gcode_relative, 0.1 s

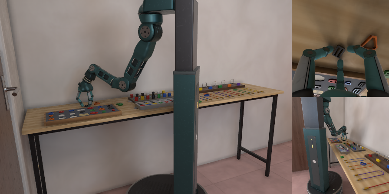R 558 -71 19, 0 0 -100, -91 -41 0, 44, tips 0 -30 153, 26 15 153, -27 15 152. Base. Camera -294 1246 426, 30 -92 -24, -95 -31 -3

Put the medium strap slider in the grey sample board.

G91 G1 X-0.2 Y0.0 Z-0.5 A0.0 B0.0 C0.0 S44.4
